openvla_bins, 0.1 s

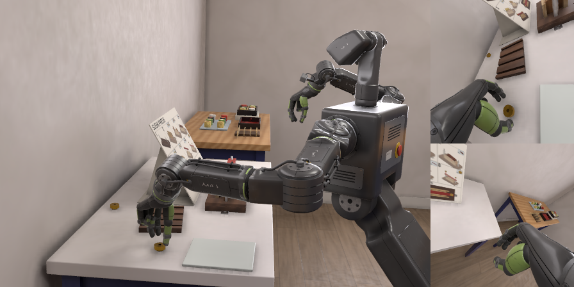R 329 -98 1917, -5 98 19, -63 -18 76, 22, tips 15 28 124, 24 65 126, 7 65 125, -10 40 66, -22 39 60. L -140 236 1232, -2 98 20, 51 18 -84, 49, tips 15 -15 124, 23 -79 125, 6 -79 125, -10 -40 66, -21 -39 59. Base. Camera 528, 2 -98 -21

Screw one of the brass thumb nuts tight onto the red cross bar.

128 128 128 128 128 128 59 128 128 128 128 128 128 128 128 128 128 128 128 128 128 128 128 132 129 128 128 128 112 128 124 128 128 132 128 128 132 129 128 128 128 128 128 128 128 128 128
